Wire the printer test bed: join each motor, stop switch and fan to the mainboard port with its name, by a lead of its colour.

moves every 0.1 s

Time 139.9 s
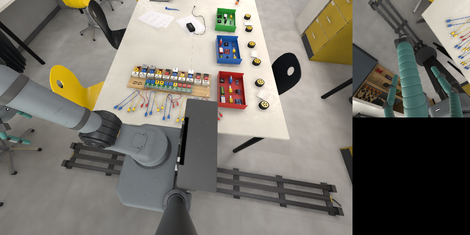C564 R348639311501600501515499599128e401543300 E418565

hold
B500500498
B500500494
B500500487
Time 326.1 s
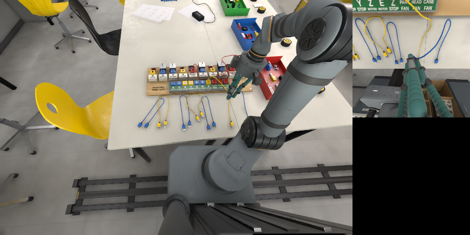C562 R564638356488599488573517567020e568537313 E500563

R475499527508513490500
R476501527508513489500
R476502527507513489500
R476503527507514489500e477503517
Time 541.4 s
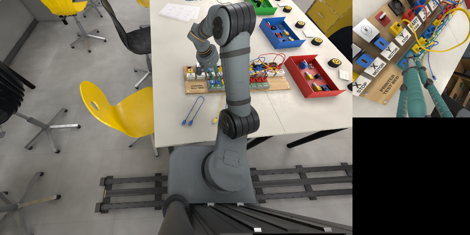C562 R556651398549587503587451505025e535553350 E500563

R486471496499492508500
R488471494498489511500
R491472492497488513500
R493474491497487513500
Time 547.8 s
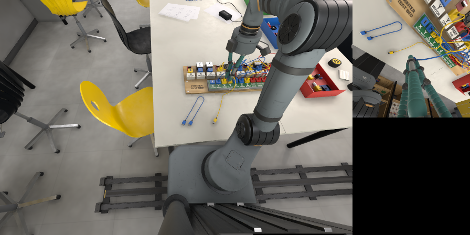C562 R561622372501600490503510599012e563539322 E500563

R491489541519497499500
R491494543519497500500
R491498544519497500500
R492505544519497500500
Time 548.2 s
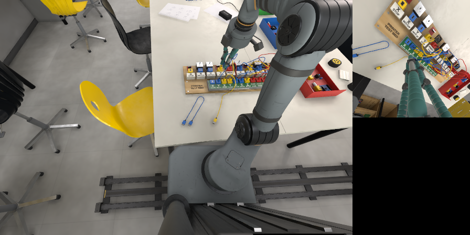C562 R558620391501598517498483598012e561539320 E500563

R493510543519498500500
R493516542519498501500
R494522540520497501500
R496529535520497500500
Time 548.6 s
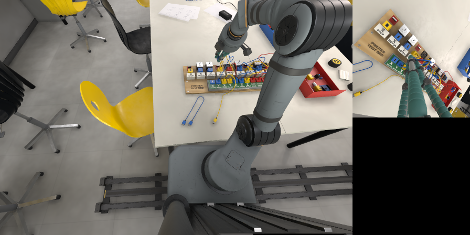C562 R555628409500590544494457590012e561539322 E500563

R497533529518498500500
R497526518513498501500
R498516508507499501500
R502510504504500500500
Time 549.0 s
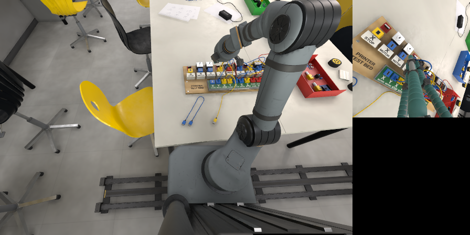C562 R554637416498582558493442581012e561541326 E500563

R505510507504500499500
R501511505504499500500
R495511501503499501500e479496512
R496509501503499501500e478498513
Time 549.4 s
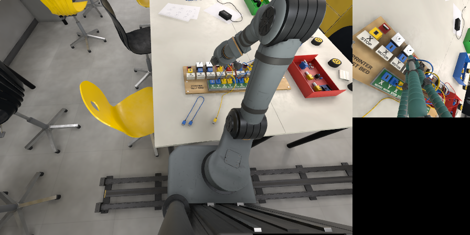C562 R553642417496578562492438578012e556541331 E500563

R498509503503500500500e480501513
R501511503504500499500e485504514
R503513503505500499500e490506516
R503510502
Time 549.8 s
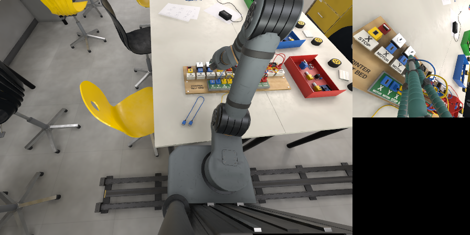C562 R553646418496575566491434574012e550542337 E500563

R502505501501501500500
hold
hold
R500504500500502500500
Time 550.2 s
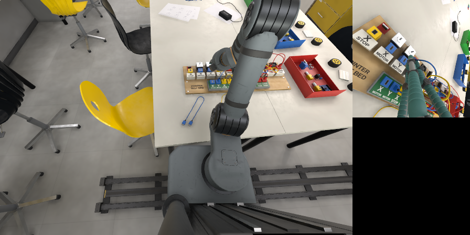C562 R553648419496574567492433574012e549543339 E500563

R500510499500504501500
R500513499500505501500
R501513499500504501500
R500511499500503501500
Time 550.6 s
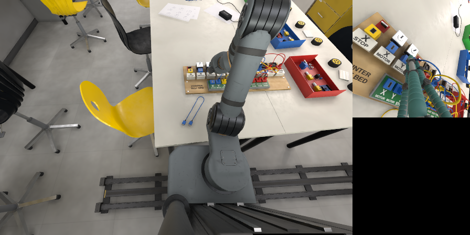C562 R553653418499574567498433574012e548545343 E500563

R500509499
R500507500
R501505500
hold
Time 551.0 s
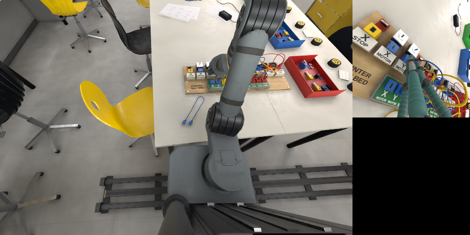C562 R553655418499573568498432573012e548547346 E500563

R500505501498500500500
hold
hold
R500502500
